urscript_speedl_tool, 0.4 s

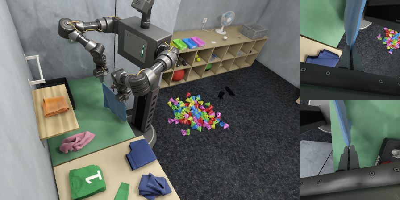R -239 988 1187, 4 100 4, -69 6 -72, 1. L -37 1019 1004, 17 97 17, 67 -24 70, 4. Base. Camera 2058, 10 69 72, 99 -15 0

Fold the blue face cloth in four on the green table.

speedl(in_tool([0.001, 0.049, 0.086, -0.12, 0.01, 0.00]), a=5) # right
rq_move(255) # right
speedl(in_tool([0.001, -0.064, 0.075, 0.00, 0.00, 0.00]), a=5) # left
rq_move(241) # left
set_base([0.000, 0.000, 0.000])
